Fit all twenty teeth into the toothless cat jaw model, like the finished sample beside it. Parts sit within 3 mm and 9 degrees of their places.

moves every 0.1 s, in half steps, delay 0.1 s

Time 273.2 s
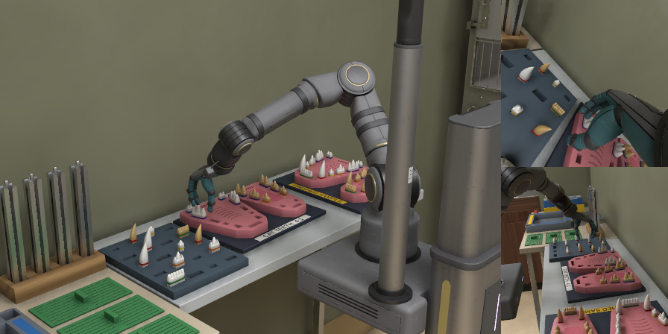C520 R471676664500600499430501572041t513513605i518566605m504566605e560605676

B457520500
B465516500
B480509500
hold
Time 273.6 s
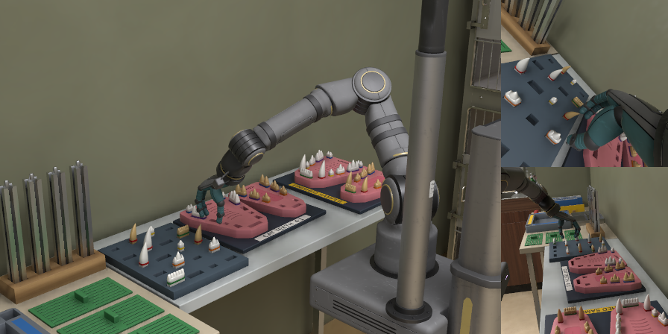C520 R477675646500600500430500572041t513513605i518566605m504566605e566605659

hold
hold
hold
R502498499
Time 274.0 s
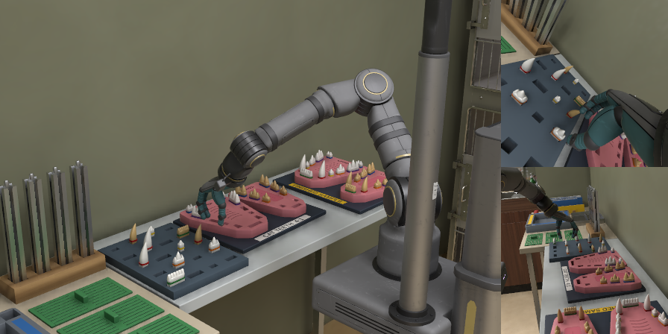C520 R477676645500600500430500572041t513513605i518566605m504566605e567605657

hold
hold
R501506502t500505500i500496500m500497500
R502514499t500507500i500495500m500495500
R502534499t500507500i500495500m500495500
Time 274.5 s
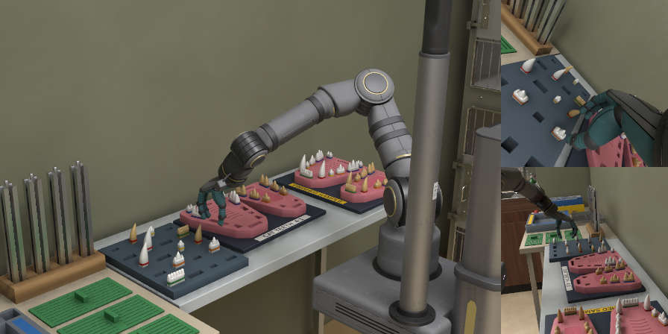C520 R478676645500600500430500572037t513515605i518564605m504565605e567605657

R502552499i500494500m500495500
R503566501500498500500t500502499i500498500m500499500
R501570502t500506498i500496499m500498499
R500562500t500502500i500499500m500499500e476522511
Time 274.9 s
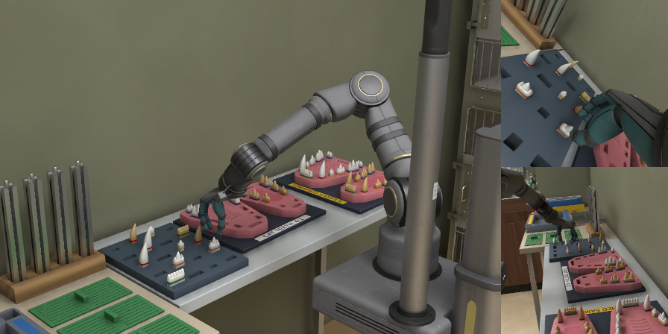C520 R478683644500600500430500572027t513520605i518559605m504560605e565606658

R500550500t500505499i500496499m500498499e480520509
R500534500t500505499i499496499m500498500e486516508
R501520502t500498500i500501500
R501510502i500502501
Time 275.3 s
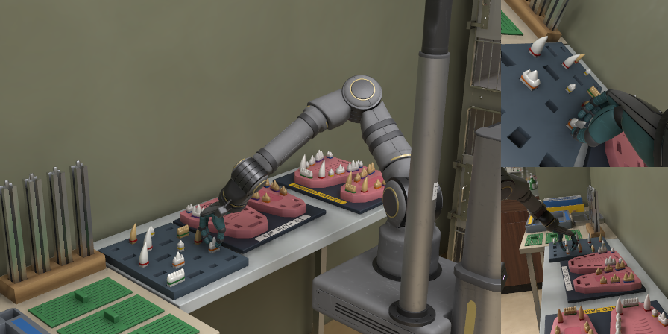C520 R478691644500600500430500571018t513526603i518555604m504558605e561609659

hold
hold
hold
Rt500502501i500497500m500498501
Rt500504501i500494500m500496501
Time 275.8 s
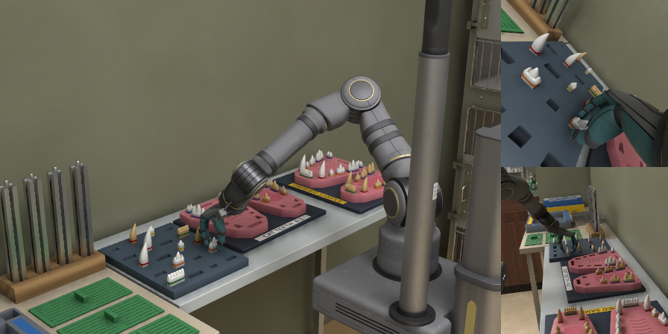C520 R478692645500600500430500571023t513522604i518557606m504557605e561610659

Rt500505500m500496500
Rt500506500i500494500m500494500
Rt500506500i500494500m500494500
Ri500494500
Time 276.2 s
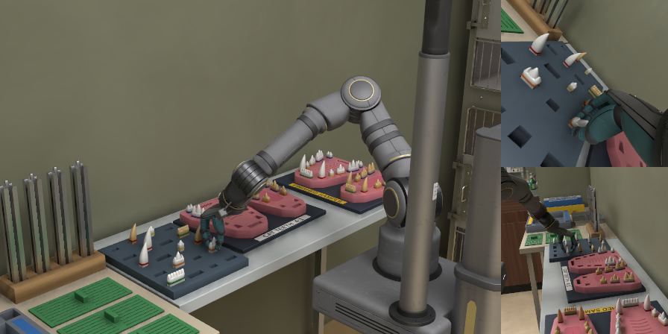C520 R478692645500600500430500571012t513527605i518551606m504552605e561610659

Rt500500499i500499500m500494500
Rt500505498i500496498m500499499
Rt501510497i499494498m500498499
hold
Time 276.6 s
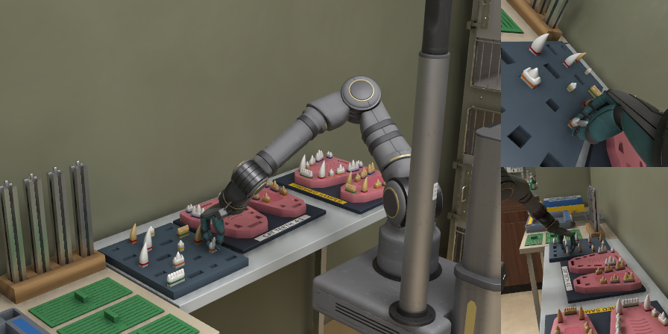C520 R478692645500600500430500571010t513527605i518549606m504549606e561610659

R501496502m500498499
R501486502t500508498i500494498
R502470503500498500500
R506444515500488500500
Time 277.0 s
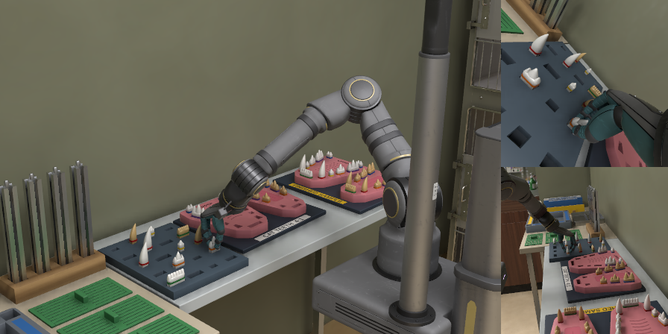C520 R478691645500600500430500571009t513528605i518549606m504550606e561610659

R511426531500474500500e565480509
R519430554500456500500e589492527
R524446574500442500500e604514544
R531468593500432500500e608540555
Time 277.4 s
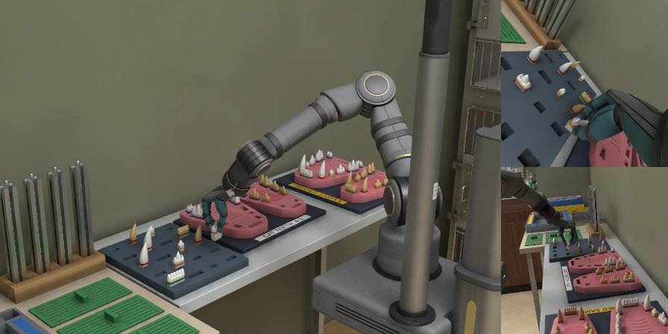C520 R479681649501600500421501561009t513528605i518549606m504550606e569607660

R534482603500426500500e605564562
R535492609501424502500e598586566
R537496612501424502500e584604565
R537498612501424502500e566616559
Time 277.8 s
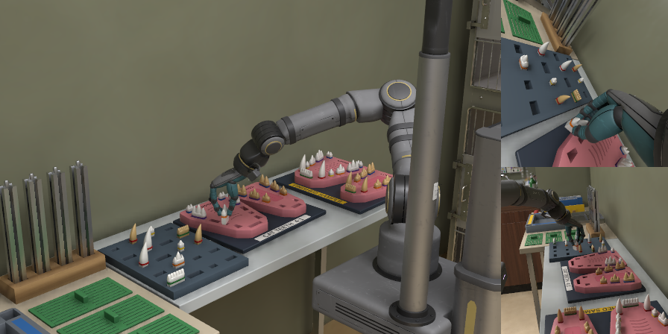C520 R484679664501600500404501527009t513528605i518549606m504550606e584614669

R537498612501424502500
R537500612501422502500
R538502610501422502500
R536510602501422502500
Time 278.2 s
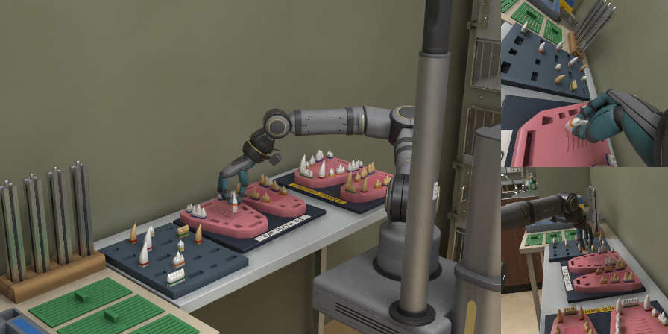C520 R490678681501600500401501489009t513528605i518549606m504550606e593632677

R531520590500426500500
R525526571500440500500
R517528550500454500500
hold
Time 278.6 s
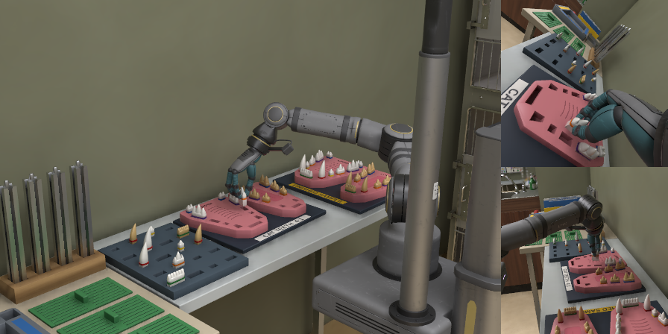C520 R495681695500600500411500454009t512528605i518549606m504550606e589643680

R505512513
Rt502508498m500497498
hold
hold
